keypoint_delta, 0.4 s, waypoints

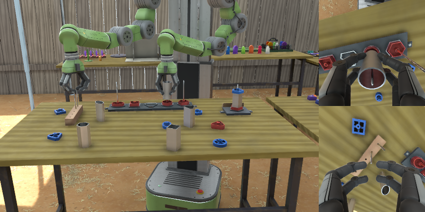R -383 361 1337, 2 100 -1, 75 -1 66, 19, tips 18 -18 131, 18 17 131, -18 17 131, -18 -16 130. L 33 396 1451, 0 100 0, 98 0 -21, 24, tips 19 19 146, 18 -21 146, -18 -19 146, -18 19 146. Base. Camera 478, 0 31 95, 100 2 0

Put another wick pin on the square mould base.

R500547501503500503497500497t500500499i500500500m500500500r500500500 L500520500484500503515500496t499485494i502522491m502519492r502480492
